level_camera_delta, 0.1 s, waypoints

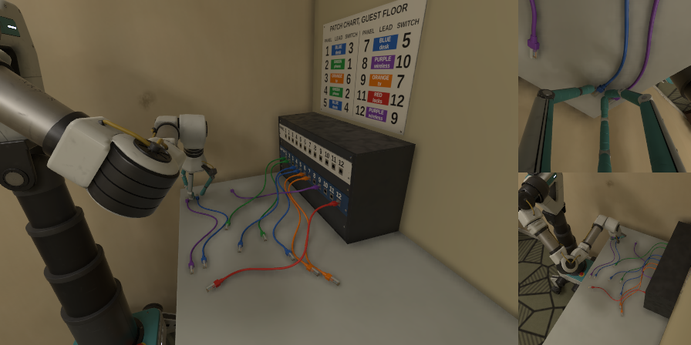R -267 420 796, -24 91 33, -88 -6 -47, 16, tips 0 -29 200, 6 3 200, -6 4 200. Base. Camera 1262, -3 40 92, 100 6 0

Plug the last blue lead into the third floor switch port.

R500509500501501500499t500500500i499500500m500500500 B500501500
